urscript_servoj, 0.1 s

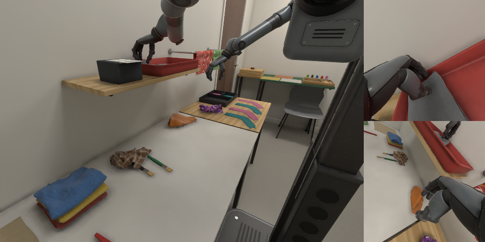R joints 37 102 -67 127 81 -21 0, 472 -315 1119, -1 -1 -100, 77 64 -1, 45, tips 17 16 124, 26 77 125, 6 78 124, -15 78 121. L joints 86 29 -92 72 40 -63 94, 761 8 1235, 25 6 -97, -95 -20 -26, 31, tips 17 -24 124, 26 -71 125, 6 -72 125, -15 -73 122. Torso joints 905. Base. Camera 113 689 1317, 46 -77 -43, -85 -52 2
servoj([0.6505, 1.7718, -1.1780, 2.2187, 1.4126, -0.3732, 0.0036]) # right
rq_move(136) # right
set_thumb([0.017, 0.016, 0.124]) # right
set_index([0.026, 0.077, 0.125]) # right
set_middle([0.006, 0.078, 0.124]) # right
set_ring([-0.015, 0.078, 0.121]) # right
servoj([1.5060, 0.5015, -1.6135, 1.2545, 0.7038, -1.1066, 1.6351]) # left
rq_move(173) # left
set_thumb([0.017, -0.024, 0.124]) # left
set_index([0.026, -0.071, 0.125]) # left
set_middle([0.006, -0.072, 0.125]) # left
set_ring([-0.015, -0.073, 0.122]) # left
set_torso([0.905])
set_base([0.000, 0.000, 0.0000])

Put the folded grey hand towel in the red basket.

set_index([0.026, 0.078, 0.125]) # right
set_middle([0.006, 0.077, 0.124]) # right
set_ring([-0.016, 0.078, 0.121]) # right
servoj([1.5090, 0.5145, -1.6086, 1.2721, 0.7042, -1.1004, 1.6227]) # left
rq_move(111) # left
set_thumb([0.017, -0.012, 0.124]) # left
set_index([0.027, -0.081, 0.124]) # left
set_middle([0.006, -0.081, 0.124]) # left
set_ring([-0.016, -0.081, 0.121]) # left
set_base([0.000, 0.000, 0.0001])
